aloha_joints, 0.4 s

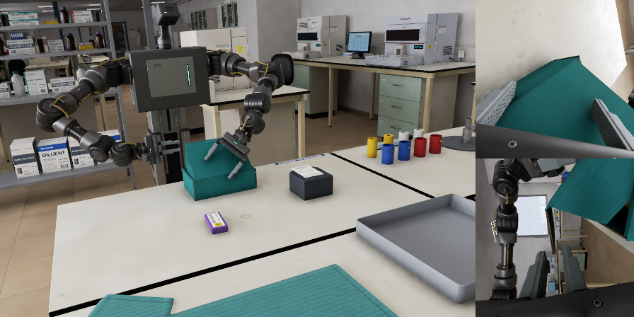R joints 69 47 -111 101 17 36 -38, 477 -88 168, 1 100 -1, 20 -1 -98, 20. L joints 85 19 -108 67 -32 30 -64, 636 28 109, 0 -71 -71, -57 -58 58, 100. Torso joints 751. Base. Camera 1954 -398 587, -89 34 -31, 37 93 -6
[1.479, 0.329, -1.877, 1.174, -0.558, 0.515, -1.114, 0.91, 1.196, 0.823, -1.929, 1.769, 0.289, 0.624, -0.667, 0.18, 0.751, 0.000, 0.000, 0.000]

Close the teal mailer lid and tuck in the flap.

[1.480, 0.328, -1.879, 1.175, -0.559, 0.512, -1.116, 0.91, 1.412, 0.926, -2.012, 2.019, 0.095, 0.322, -0.922, 0.11, 0.751, 0.000, 0.000, 0.000]
